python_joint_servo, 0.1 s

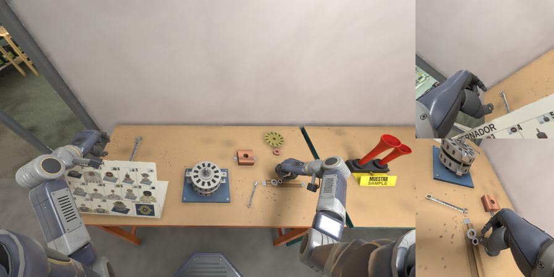R joints 46 26 -15 60 45 -80 -87, 479 -359 84, 3 2 -100, 67 74 3, 0, tips 15 37 124, 16 58 125, 6 45 63, -10 42 56, -22 41 51. L joints 71 16 -36 108 40 -67 -29, 493 388 307, 40 0 -92, -92 0 -40, 21, tips 15 -22 125, 15 -71 125, 6 -44 74, -10 -40 66, -21 -39 60. Torso joints 804. Base. Head 0 50. Camera 110 0 811, 64 0 -77, 0 -100 0
right.servo_j([0.801, 0.450, -0.254, 1.041, 0.790, -1.400, -1.517])
right.gripper.move(0.000)
right.move_thumb(0.015, 0.037, 0.124)
right.move_index(0.016, 0.058, 0.125)
right.move_middle(0.006, 0.045, 0.063)
right.move_ring(-0.010, 0.042, 0.056)
right.move_little(-0.022, 0.041, 0.051)
left.servo_j([1.247, 0.279, -0.621, 1.885, 0.703, -1.171, -0.504])
left.gripper.move(0.021)
left.move_thumb(0.015, -0.022, 0.125)
left.move_index(0.015, -0.071, 0.125)
left.move_middle(0.006, -0.044, 0.074)
left.move_ring(-0.010, -0.040, 0.066)
left.move_little(-0.021, -0.039, 0.060)
torso.move(0.804)
base.move(0.000, 0.000, 0.000)
head.move(0.001, 0.872)

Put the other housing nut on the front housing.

right.servo_j([0.764, 0.423, -0.338, 1.143, 0.819, -1.476, -1.498])
right.move_thumb(0.016, 0.047, 0.121)
right.move_index(0.017, 0.048, 0.121)
right.move_ring(-0.011, 0.044, 0.055)
right.move_little(-0.022, 0.042, 0.051)
left.servo_j([1.248, 0.278, -0.621, 1.885, 0.703, -1.169, -0.506])
left.gripper.move(0.020)
left.move_thumb(0.015, -0.021, 0.125)
left.move_middle(0.006, -0.043, 0.074)
